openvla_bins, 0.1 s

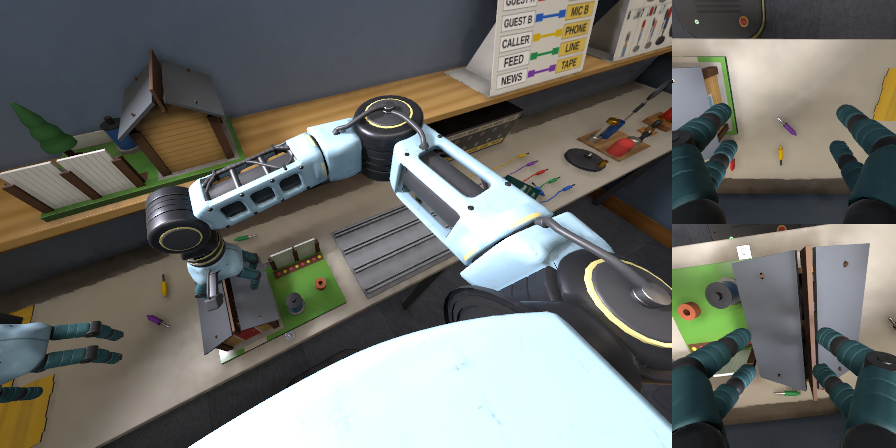R -213 123 474, -3 58 81, -94 25 -21, 54, tips 19 -35 131, 19 35 131, -19 35 131, -19 -35 131. L -416 220 356, 0 58 81, -90 35 -25, 88, tips 18 52 131, 19 -52 131, -19 -52 131, -19 52 131. Base. Head -26 54. Camera 1411, 0 -58 -81

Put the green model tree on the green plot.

144 119 134 128 134 138 127 128 128 128 128 128 128 128 128 128 128 128 128 128 128 128 128 128 128 202 128 128 128 128 128 128 128 128 128 128 128 128 128 128 128 128 128
